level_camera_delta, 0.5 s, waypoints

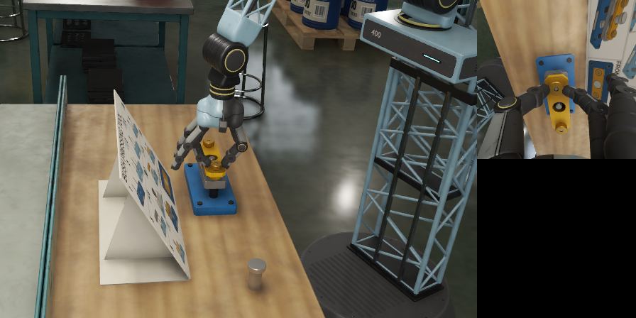R 17 796 1412, 0 100 0, -100 0 -3, 22, tips 0 -25 175, 30 99 175, 0 21 177, -30 95 176. Camera 928, 4 49 87, 100 -9 0

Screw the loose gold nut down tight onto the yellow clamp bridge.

R501500497500510499485t500523491i500500500m500465484r500501500
